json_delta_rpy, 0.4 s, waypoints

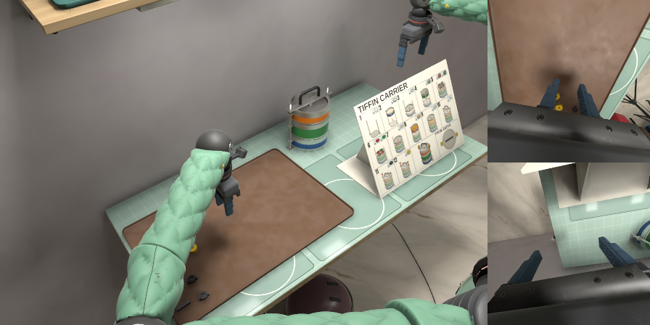R 732 -519 241, 0 0 -100, 1 100 0, 110. L 703 326 137, 1 -1 -100, -100 7 -1, 36. Base. Camera 65 690 946, 61 -42 -67, -62 -78 -8

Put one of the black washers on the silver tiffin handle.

{"right": {"position": {"x": -0.1, "y": 0.2, "z": 0.0}}, "left": {"position": {"x": -43.9, "y": 137.1, "z": -41.4}, "rotation": {"roll": 0.2, "pitch": 0.2, "yaw": 0.0}}}
